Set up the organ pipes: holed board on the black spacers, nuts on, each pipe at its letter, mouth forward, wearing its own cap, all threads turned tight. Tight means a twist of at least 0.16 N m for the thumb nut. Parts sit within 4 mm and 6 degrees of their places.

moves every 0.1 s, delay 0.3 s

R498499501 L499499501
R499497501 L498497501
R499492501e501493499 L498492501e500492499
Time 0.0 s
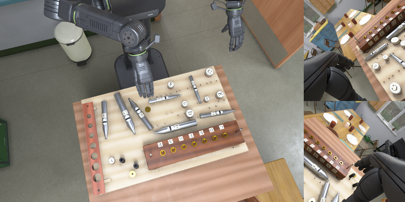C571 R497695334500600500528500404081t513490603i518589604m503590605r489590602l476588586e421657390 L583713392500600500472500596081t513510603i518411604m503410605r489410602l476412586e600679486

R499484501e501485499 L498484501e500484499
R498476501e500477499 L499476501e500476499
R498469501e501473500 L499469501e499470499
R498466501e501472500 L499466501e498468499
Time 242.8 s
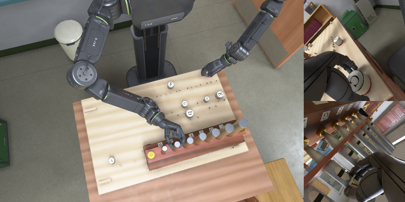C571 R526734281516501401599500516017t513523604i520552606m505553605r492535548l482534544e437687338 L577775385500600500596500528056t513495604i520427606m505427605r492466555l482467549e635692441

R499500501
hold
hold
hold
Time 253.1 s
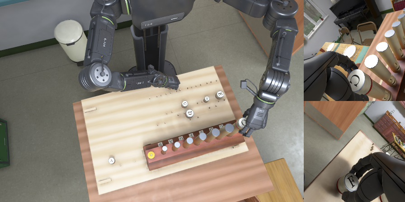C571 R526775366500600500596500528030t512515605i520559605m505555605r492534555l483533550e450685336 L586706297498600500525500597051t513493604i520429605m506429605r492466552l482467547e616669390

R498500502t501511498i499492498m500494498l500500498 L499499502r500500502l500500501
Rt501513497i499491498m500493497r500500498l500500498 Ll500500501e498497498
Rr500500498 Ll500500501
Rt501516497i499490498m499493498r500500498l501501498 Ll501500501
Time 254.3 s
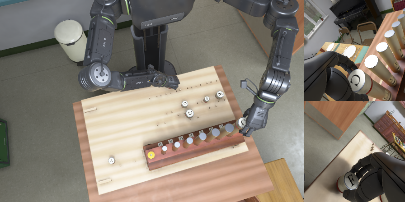C571 R525775366500600500596500527025t512519605i520559605m505554605r492534549l483534544e450684336 L586705297498600500525500597050t513492604i520429605m506429605r492466556l482467550e616668390

R509451467500516500500 L495488544500512500500
R512449459500518500500r500501499 L496506554500514500500e527506535
R514449455500519500500t501516496 L497521559500515500500e529512541
R515449452500519500500t501519495i498488497m500493497r500501499 L498531558500515500500e526516540
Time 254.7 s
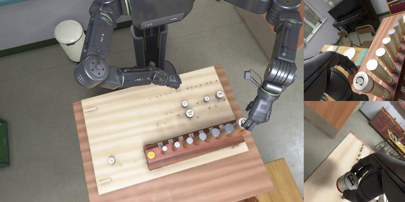C571 R527763361500600500598500519025t512519605i520559605m505554605r491534548l482535543e449675336 L585697302498600500530500595050t513492604i520429605m506429605r492466556l482467550e617665393

R514450450499519500500t501521494i498487497m500492497r500501499e510452516 L498538556501515500500e523520540
R514451449499520500500t501519495i498488497m500493497e502469512 L498543552501515500500e519521537
R514451450499520500500t501516496i498490497m500494498e492490505 L498547549501515500500
R513452450500519499500t502518495i498489497m500493497e487506499 L499550545501515500500
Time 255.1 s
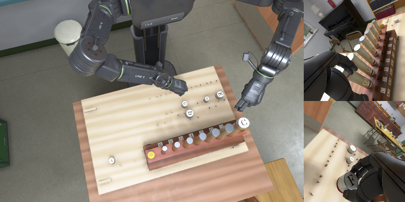C571 R532746346500600500600500497025t512519605i520559605m505554605r492535547l482535543e451656339 L584703321499600499545501589050t513492604i520429605m506429605r492466556l482467550e627668406

R513453449500519499500t503521494i498487496m500492497e491512496 L500553542501516500500
R512454448500519500500t503522493e501505498 L502555538500516500500
R513455448500520500500e511497500 L504556535500515500500
R514455448500520500500e519494501 L505559531500515499500
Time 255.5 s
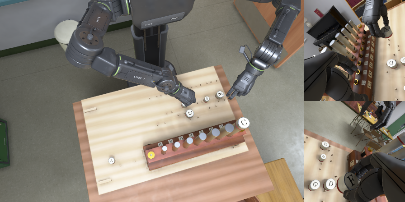C571 R537730328500600499597500475025t512519605i520559605m505554605r492536547l482535543e450649342 L584719337499600500560501580050t513492604i520429605m506429605r492466556l482467550e633675419

R515456447500520499500e525494500 L506560526500515499500
R515457446499519499500 L507561520500515500500
R515460445499519500500 L507561514500514500500
R513469450499517500500 L507555510500512500500
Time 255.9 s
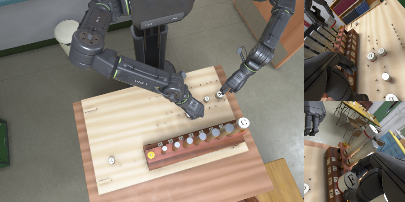C571 R542715310500600500588500453024t512519604i520559605m505554605r492536547l482535543e451650342 L586739348500600500574500568050t513492604i520429605m506429605r492466556l482467550e635682428

R511481460499514500500 L505543506500510499500
R506492473499510500500 L503528503500507499500
L500514502
R500499496
